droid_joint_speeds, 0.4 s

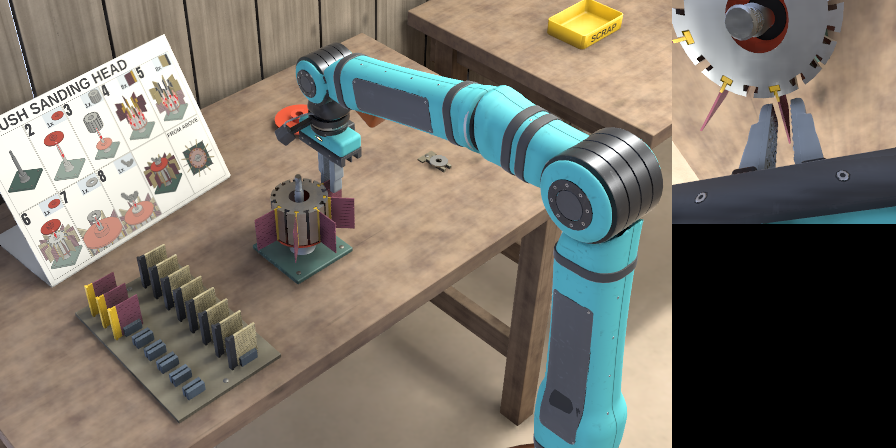R joints -4 -2 106 0 75 88, 635 38 919, 0 0 -100, 100 10 0, 14. Camera -522 830 2025, 62 -43 -65, -59 -81 -3

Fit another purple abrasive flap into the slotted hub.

[-0.28, 0.01, -0.29, 0.00, 0.28, 0.28, 0.87]
